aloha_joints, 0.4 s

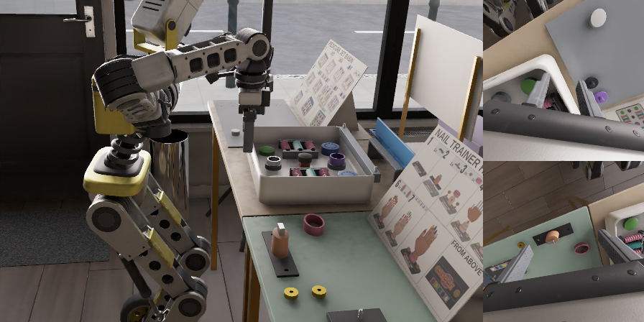R joints 11 117 13 117 -55 99 -150, 295 -360 265, 0 0 -100, 0 100 0, 110. L joints 86 56 -74 127 96 -101 40, 341 199 123, 1 0 -100, 51 86 0, 45. Torso joints 345. Base. Camera 260 -1531 740, 2 91 -42, 100 0 4
[1.505, 0.986, -1.293, 2.225, 1.672, -1.765, 0.706, 0.41, 0.199, 2.035, 0.233, 2.035, -0.957, 1.729, -2.619, 1.00, 0.345, 0.000, 0.000, 0.000]

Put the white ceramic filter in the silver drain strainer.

[1.412, 1.375, -1.268, 2.421, 1.662, -1.691, 0.509, 0.41, 0.198, 2.036, 0.233, 2.035, -0.957, 1.728, -2.619, 1.00, 0.345, 0.000, 0.000, 0.000]
